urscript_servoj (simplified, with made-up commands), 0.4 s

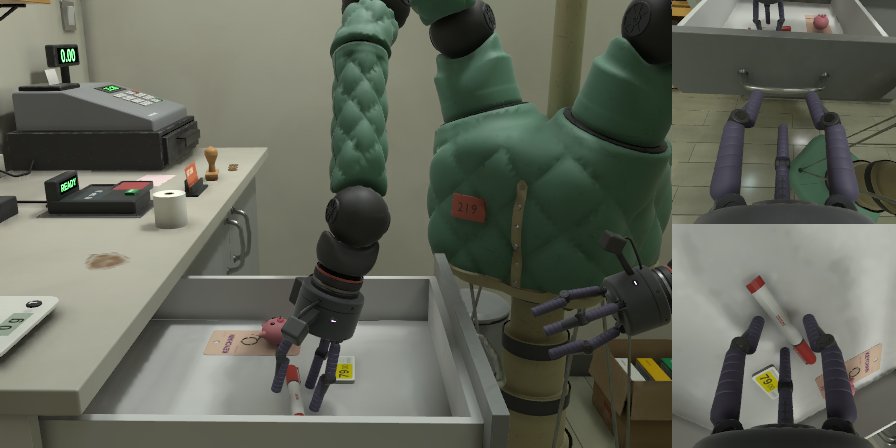R joints -14 54 58 43 115 -36 14, 578 -13 18, 25 -18 -95, 78 -55 31, 52. L joints 66 42 45 105 85 53 -1, 307 187 80, 66 -66 -37, -48 -74 47, 56. Torso joints 328. Camera 1073 583 466, -66 -70 -28, -73 69 -1
right: servoj([-0.2414, 0.9340, 1.0051, 0.7437, 2.0088, -0.6367, 0.2358])
right: rq_move(126)
left: servoj([1.1529, 0.7248, 0.7776, 1.8334, 1.4888, 0.9303, -0.0146])
left: rq_move(116)
set_torso([0.328])

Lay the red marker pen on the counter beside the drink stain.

right: servoj([-0.2398, 0.9456, 0.9987, 0.7382, 2.0109, -0.6377, 0.2320])
right: rq_move(225)
left: servoj([1.1507, 0.7252, 0.7771, 1.8327, 1.4903, 0.9303, -0.0130])
